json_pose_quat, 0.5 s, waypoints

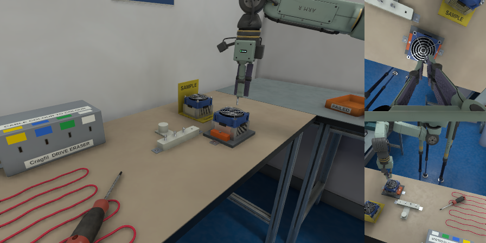R 693 -151 955, 1 0 -100, 41 -91 0, 9. Base. Camera 314 400 1128, 71 -59 -40, -64 -77 1
{"arm": {"position": [0.693, -0.151, 0.955], "rotation": [0.000, -0.977, -0.211, -0.005], "gripper": 0.009}, "base": [0.000, 0.000, 0.000]}

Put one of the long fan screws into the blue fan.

{"arm": {"position": [0.668, -0.181, 0.944], "rotation": [0.002, -0.971, -0.238, 0.000], "gripper": 0.006}}
